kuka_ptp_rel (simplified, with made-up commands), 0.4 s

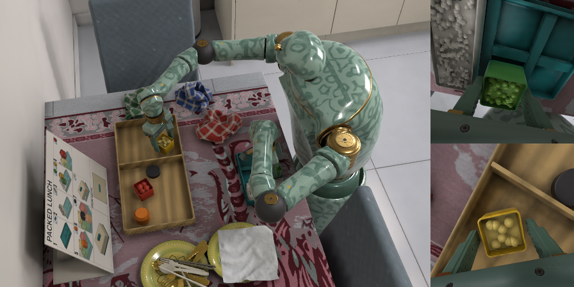R joints 106 21 -91 63 -114 105 -121, 648 -126 40, -11 15 -98, 78 63 1, 70. L joints 110 31 -93 142 132 -103 136, 304 103 61, -20 2 -98, -9 -100 0, 54. Torso joints 147. Base. Camera 768 1131 1629, -15 -60 -79, -97 26 -1

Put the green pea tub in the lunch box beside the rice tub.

L: PTP_REL {A1 -0.78, A2 -0.81, A3 -0.58, A4 -0.44, A5 -1.31, A6 0.26, A7 0.26}
L: GRIP(49.0)
